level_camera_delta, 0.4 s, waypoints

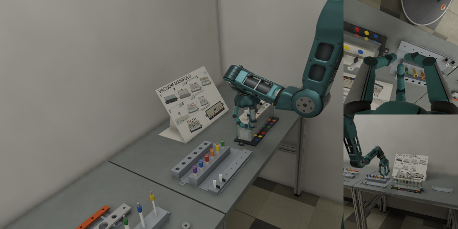R 239 530 967, 1 100 1, -75 1 -66, 22, tips 0 -19 152, 16 9 152, -17 10 152. Base. Camera 674, -6 41 91, 99 15 0

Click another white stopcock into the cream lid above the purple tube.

R395537374499481500501t500500500i500500500m500500500 B500500500
